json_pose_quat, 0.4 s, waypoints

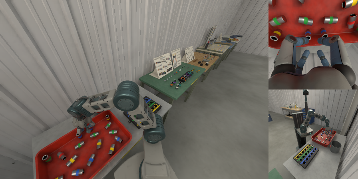R 479 324 952, 28 18 -94, 41 86 29, 46, tips 0 -33 157, 32 0 158, 0 33 157, -32 0 157. Base. Camera 19 129 1560, 72 -31 -63, -39 -92 0
{"arm": {"position": [0.479, 0.324, 0.952], "rotation": [0.117, 0.230, 0.958, 0.124], "gripper": 0.046, "thumb": [0.000, -0.033, 0.157], "index": [0.032, 0.000, 0.158], "middle": [0.000, 0.033, 0.157], "ring": [-0.032, 0.000, 0.157]}, "base": [0.000, 0.000, 0.000]}

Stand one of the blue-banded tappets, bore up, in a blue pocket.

{"arm": {"position": [0.479, 0.397, 0.902], "rotation": [0.124, 0.224, 0.958, 0.131], "gripper": 0.045, "thumb": [0.000, -0.032, 0.157]}}
